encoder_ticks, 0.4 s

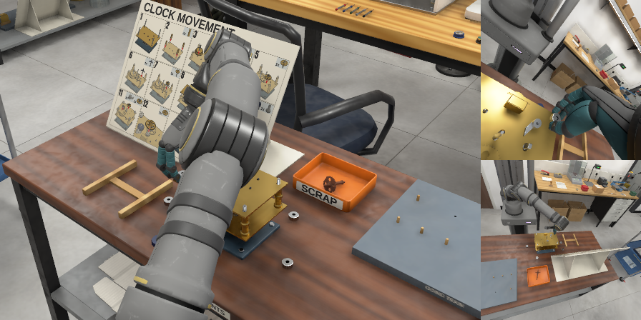R joints -13 54 36 54 3 99 -121, 413 289 119, 1 0 -100, -96 29 -1, 11, tips 12 27 105, 20 50 105, 5 50 105. Torso joints 532. Base. Camera -143 -296 702, 63 52 -57, 63 -78 -1
1895,2659,2456,2665,2077,3172,668,11,12,27,105,20,50,105,5,50,105,532,0,0,2048

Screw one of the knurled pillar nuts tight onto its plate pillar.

2051,2411,2441,3061,2298,2728,998,0,14,42,100,19,45,104,5,44,103,532,0,0,2048
